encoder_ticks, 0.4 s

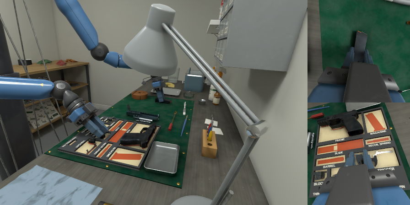R joints -45 -13 95 -42 -51 63, 432 -30 32, 75 1 -67, 1 -100 0, 27. L joints 33 23 61 10 -69 -36, 558 480 23, 31 0 -95, 0 -100 0, 30. Torso joints 845. Base. Camera 765 -539 374, -23 91 -34, 96 26 5
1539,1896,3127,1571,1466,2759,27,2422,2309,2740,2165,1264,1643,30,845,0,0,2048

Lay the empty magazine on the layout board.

1556,1885,3180,1600,1445,2709,27,2407,2284,2825,2156,1210,1675,0,845,0,0,2048
